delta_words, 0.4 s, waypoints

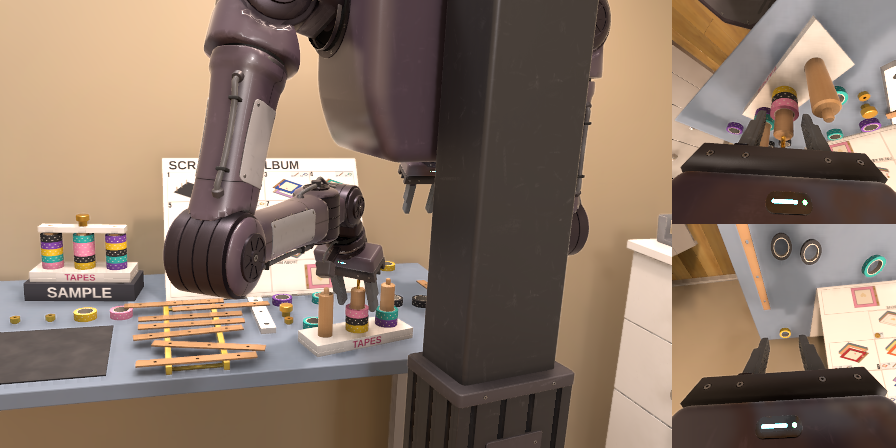R 187 277 1368, -11 91 40, -97 0 -26, 42. L 53 396 1100, 20 91 38, -88 0 47, 51. Base. Camera 472, 1 23 97, 100 -4 0

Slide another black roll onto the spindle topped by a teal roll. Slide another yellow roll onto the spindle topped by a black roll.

R left 24 down 66 near 36 tipnear 4 ccw 8 tipright 2 open 6 L left 26 up 69 away 3 tipnear 1 tipleft 1 B500500500
